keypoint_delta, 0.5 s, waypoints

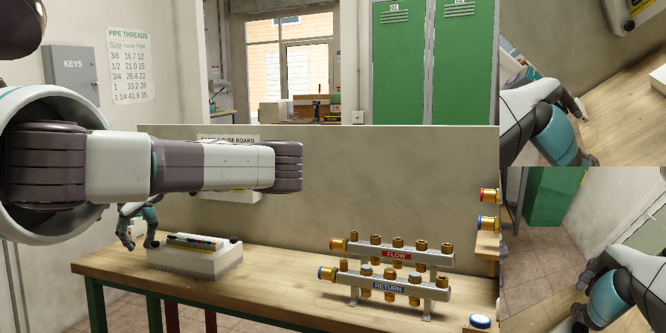R -347 456 1284, 0 100 0, -99 1 -11, 24, tips 27 39 152, 34 83 154, 10 83 154. L -481 400 1447, 0 100 0, -48 0 -88, 50, tips 21 -9 153, 22 -106 155, 9 -54 93. Base. Camera 1421, -1 19 98, 100 5 0

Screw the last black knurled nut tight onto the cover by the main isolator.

R507501531508500501493499499t494492501 L501500501497500496501500504t500500500i500500500m500500500 B500500499
